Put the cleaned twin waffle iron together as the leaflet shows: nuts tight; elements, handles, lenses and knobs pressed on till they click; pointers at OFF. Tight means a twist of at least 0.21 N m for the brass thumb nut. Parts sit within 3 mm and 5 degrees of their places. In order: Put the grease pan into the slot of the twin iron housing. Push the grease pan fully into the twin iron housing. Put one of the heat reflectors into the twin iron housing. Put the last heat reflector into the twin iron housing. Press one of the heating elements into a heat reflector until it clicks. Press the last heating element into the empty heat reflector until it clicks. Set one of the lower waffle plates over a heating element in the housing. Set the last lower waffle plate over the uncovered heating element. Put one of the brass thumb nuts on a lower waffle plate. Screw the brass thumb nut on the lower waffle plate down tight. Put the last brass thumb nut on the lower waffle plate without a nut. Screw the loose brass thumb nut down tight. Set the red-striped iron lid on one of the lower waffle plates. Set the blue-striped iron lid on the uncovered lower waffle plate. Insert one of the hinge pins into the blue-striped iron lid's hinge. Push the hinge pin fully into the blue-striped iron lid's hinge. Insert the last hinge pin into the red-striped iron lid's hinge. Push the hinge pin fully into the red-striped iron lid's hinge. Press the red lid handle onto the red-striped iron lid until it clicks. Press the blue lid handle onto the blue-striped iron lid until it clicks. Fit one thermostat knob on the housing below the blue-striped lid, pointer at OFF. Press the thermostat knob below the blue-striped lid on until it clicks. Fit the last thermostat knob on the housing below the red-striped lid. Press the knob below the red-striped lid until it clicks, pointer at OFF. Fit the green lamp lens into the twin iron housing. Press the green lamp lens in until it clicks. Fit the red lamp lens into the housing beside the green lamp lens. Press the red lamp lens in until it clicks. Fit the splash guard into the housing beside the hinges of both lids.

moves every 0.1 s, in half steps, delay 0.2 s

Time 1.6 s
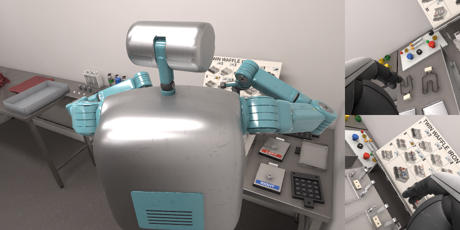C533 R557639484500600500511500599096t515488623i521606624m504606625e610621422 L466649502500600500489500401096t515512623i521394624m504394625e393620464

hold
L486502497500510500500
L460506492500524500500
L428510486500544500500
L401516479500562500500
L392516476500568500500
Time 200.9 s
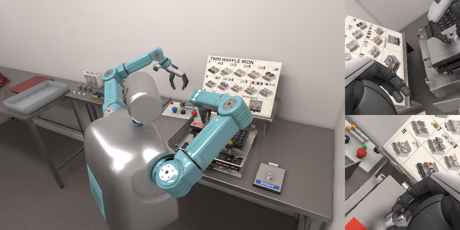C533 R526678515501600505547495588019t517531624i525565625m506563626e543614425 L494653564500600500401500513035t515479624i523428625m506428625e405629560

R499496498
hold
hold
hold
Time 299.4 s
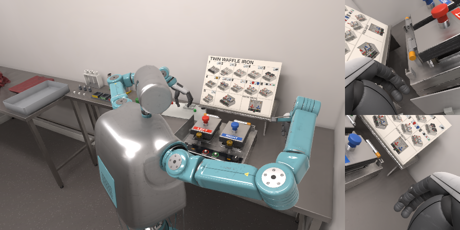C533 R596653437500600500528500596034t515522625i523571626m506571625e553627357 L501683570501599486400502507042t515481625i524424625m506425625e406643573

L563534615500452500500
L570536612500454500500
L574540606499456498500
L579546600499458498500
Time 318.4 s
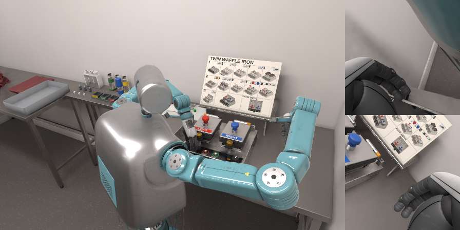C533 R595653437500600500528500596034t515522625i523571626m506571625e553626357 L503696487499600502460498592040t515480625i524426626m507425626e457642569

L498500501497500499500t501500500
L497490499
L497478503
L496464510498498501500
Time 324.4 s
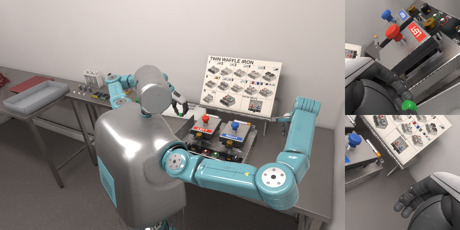C533 R595653437500600500528500596034t515522625i523571626m506571625e553627357 L494683537500600501408500538011t515466624i523439625m506442625e408641573

L550486377497506499500e637466508
L560492381497506499500e650464492
L570498388498506501500e656470475
L578506394498506501500t499491497e652480459
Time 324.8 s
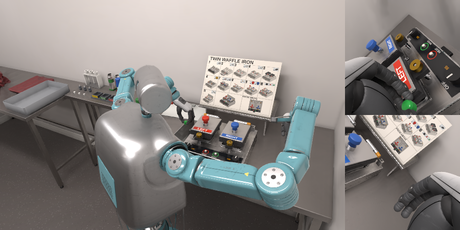C533 R596653437500600500528500596034t515522625i523571626m506571625e553627357 L503680510500600501410500543011t515466624i523439625m506442625e436633574

L584516398499506498500e642494446
L587528405499506498500e628508436
L587542416497506499500e609522433
L570558438
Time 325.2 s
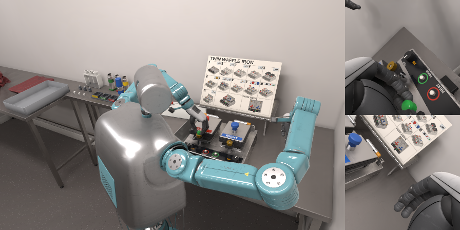C533 R596653437500600500528500596034t515522625i523571626m506571625e553626357 L520682488500600501412500547011t515466624i523439625m506442625e468631562

L549566461499502498500
L525554481
L509536496
L501518502
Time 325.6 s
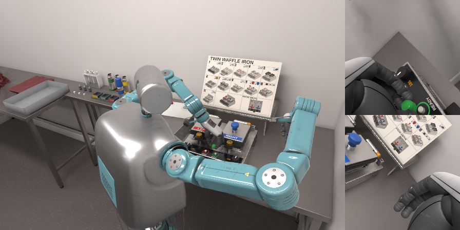C533 R596653437500600500528500596034t515522625i523571626m506571625e553627357 L533693475500600500413500550011t515466624i523439625m506442625e481638553

L501506502
hold
hold
hold
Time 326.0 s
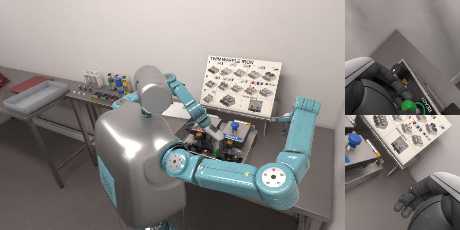C533 R596653437500600500528500596034t515522625i523571626m506571625e553627357 L533697475500600500413500550011t515466624i523439625m506442625e481640553

L498502501499500498500
L496506501497500497500
L499510503
L501510502
L500510500
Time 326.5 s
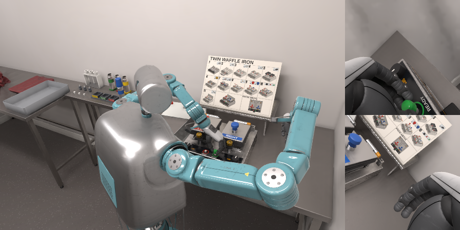C533 R596653437500600500528500596034t515522625i523571626m506571625e553627357 L533698475502600498413502550011t515466624i523439625m506442625e480642554

L500512500
L500512500
L500510500
L500506500
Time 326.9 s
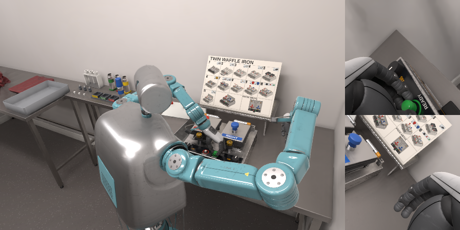C533 R596653437500600500528500596034t515522625i523571626m506571625e553627357 L533700475502600498413502550011t515466624i523439625m506442625e480643554

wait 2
Lt500496499i500502500m500502499
L500502500t500499500i500500501m500500501
Lt500501500i500499500m500499500
L500498500t500502500i500498500m500498500
L500484500i500498499m500498499
L500470500t500503500i500497500m500497500
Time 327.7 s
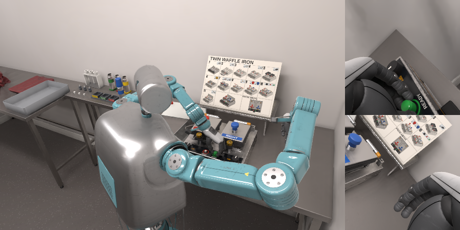C533 R596653437500600500528500596034t515522625i523571626m506571625e553627357 L533700475502600498413502550014t514468624i523438625m506440626e480644554

L506468498t500503500i500497500m500496500
L514476492503500501500m500495500e512476487
L521488487503500503500t501502500e518480480
L525500486i500499500
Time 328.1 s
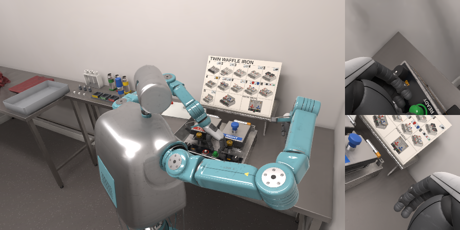C533 R595653437500600500528500596034t515522625i523571626m506571625e553627357 L534694474501600499413502550021t514471624i523435625m506436625e481639553

L516502491m501499500
hold
L500500500500500500500
hold
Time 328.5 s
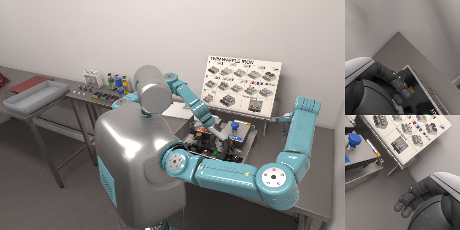C533 R596653437500600500528500596034t515522625i523571626m506571625e553626357 L538694473500600500413500550023t515472624i523434625m507434625e483639550

hold
L500504500
L500508500
L500512500
L502512499
L500510500
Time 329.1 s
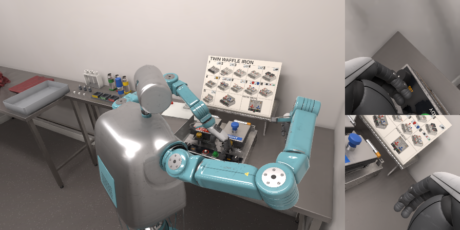C533 R596653437500600500528500596034t515522625i523571626m506571625e553626357 L538696473500600500413500550023t515472624i523434625m507434625e484639550

L500514500
L500518500
L500522500
L499526503t500500501
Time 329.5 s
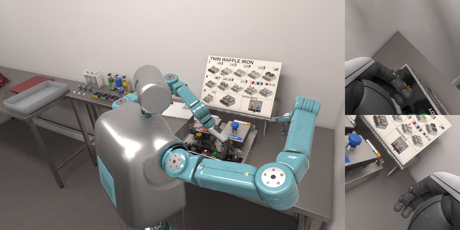C533 R595653437500600500528500596034t515522625i523571626m506571625e553626357 L538696472500600500413500550024t515473624i523434625m507434625e484640550

L499528503t500500501
L501532502
L503502501t500501501
L501502502
hold
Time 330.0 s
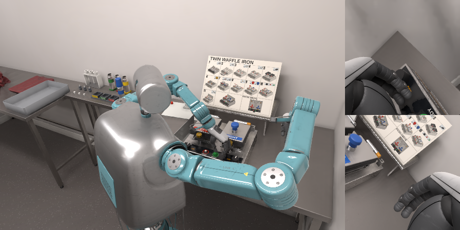C533 R595653437501600500528500596034t515522625i523571626m506571625e553627357 L538696472499600500413499550023t515472624i523434625m507434625e484640549

hold
hold
hold
L498494501t501501500
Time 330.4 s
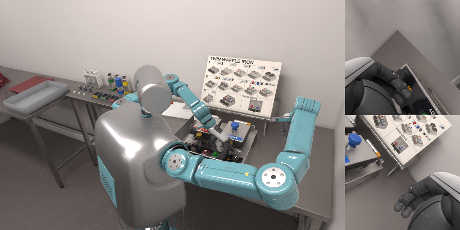C533 R595653437500600500528500596034t515522625i523571626m506571625e553626357 L538696472500600500413500550023t515472625i523434625m507434625e484640550

L498484501t501502500i500499500m500499500
L499466503
L498452507t500501500
L497428520500496500500
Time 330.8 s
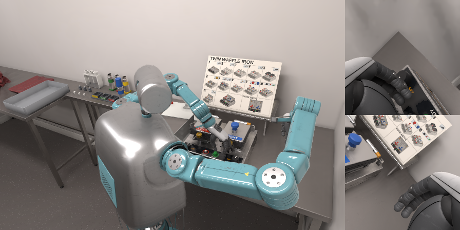C533 R596653437500600500528500596034t515522625i523571626m506571625e553626357 L538693472500600500413500550026t515474625i523433625m507433625e483638550

L495414541501494502500e468448521
L489416571501488502500e446450539
L483428597500484500500e428468552
L477450615500482500500e417484557
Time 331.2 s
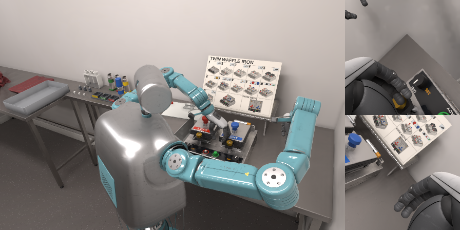C533 R596653437500600500528500596034t515522625i523571626m506571625e553626357 L536676481500600500411500545026t515474625i523433625m507433625e476628555

L476468624500480500500
L474484629500478500500
L471494628500478500500
L469504628501478502500
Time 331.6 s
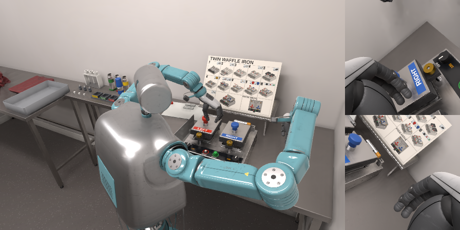C533 R596653437500600500528500596034t515522625i523571626m506571625e553626357 L531668508501600500405501531026t515474625i523433625m507433625e457628567

L467508627501478502500e408516528
L466514625501478502500
L464518626500478500500
L461524625500478500500
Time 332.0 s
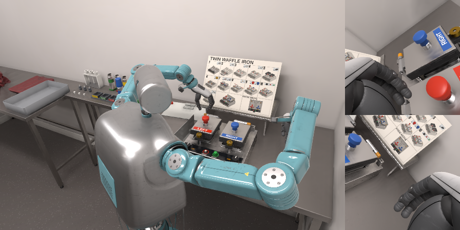C533 R596653437500600500528500596034t515522625i523571626m506571625e553626357 L524669535500600500401500515026t515474625i523433625m507433625e437632574

L461526623503478501500
L458528622503478501500
L456530621500478500500e438516497
L455534619500478500500e444514494
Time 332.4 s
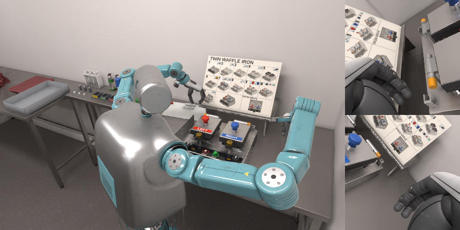C533 R596653437500600500528500596034t515522625i523571626m506571625e553626357 L516675562500600500400500499026t515474625i523433625m507433625e421638575

L455534619502478499500e457512494
L451536616501478502500
L449540615501478502500
L449542615502480499500
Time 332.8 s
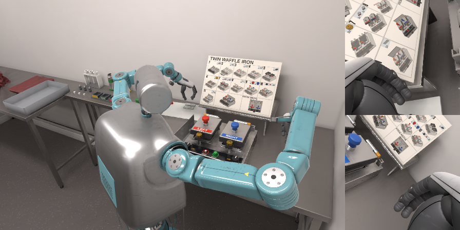C533 R596653437500600500528500596034t515522625i523571626m506571625e553626357 L506682588500600499402500483026t515474625i523433625m507433625e411641574

L448544613502480499500
L447546611500478500500
L445546610500478500500
L444550608503480501500
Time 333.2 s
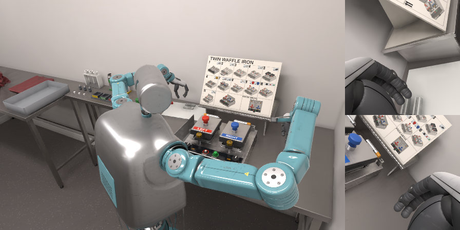C533 R596653437500600500528500596034t515522625i523571626m506571625e553626357 L495692613500600499405500468026t515474625i523433625m507433625e408644573

L444552604503480501500e522510506
L450552591502482499500e526510507
L457546577502486499500
L472538550501490502500
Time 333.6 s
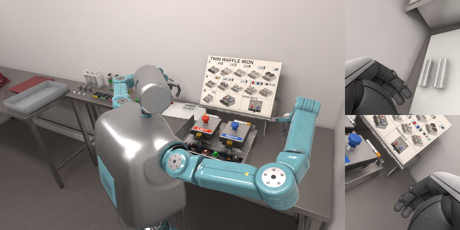C533 R596653437500600500528500596034t515522625i523571626m506571625e553626357 L483703635500600499411500454026t515474625i523433625m507433625e412647574

L486526525
L495512509502498499500
hold
hold
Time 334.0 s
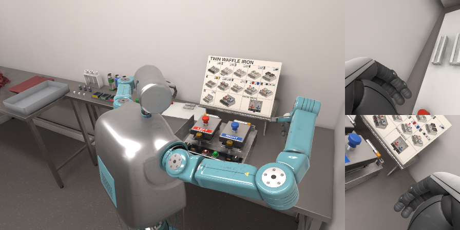C533 R596653437500600500528500596034t515522625i523571626m506571625e553626357 L479709642500600500413500450026t515474625i523433625m507433625e416650575

hold
L502516499
L502532499501498502500
L502538499
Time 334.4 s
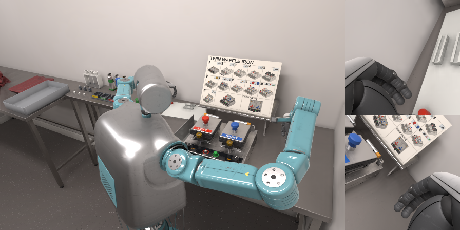C533 R596653437500600500528500596034t515522625i523571626m506571625e553626357 L479710642500600500413500450026t515474625i523433625m507433625e416650575

L502536499
L502532499
L500526500t500496500i500502500m500503500
L500516500t500494500i500504500m500505500
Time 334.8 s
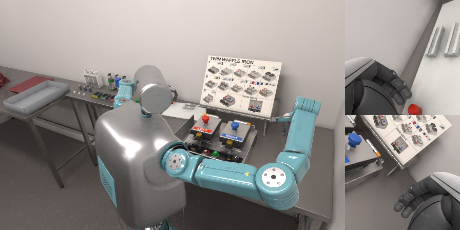C533 R596653437500600500528500596034t515522625i523571626m506571625e553626357 L479718642500600500414500449026t515474625i523433625m507433625e418653575

L500506500t500494500
L500502500t500495500i500504500m500505500
Lt500495500i500504500m500505500
Lt500495500i500504500m500505500
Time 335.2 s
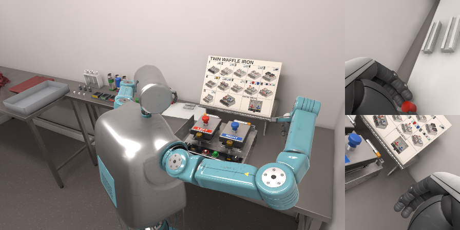C533 R596653437500600500528500596034t515522625i523571626m506571625e553626357 L479720642500600500414500449016t515468625i523437625m507438625e419654575

Lt500500499i500504500m500500499
L500498500i500502500m500499499
L501482497t500493498m499503499
L503462490500502500500t500488497i500502499m499506499
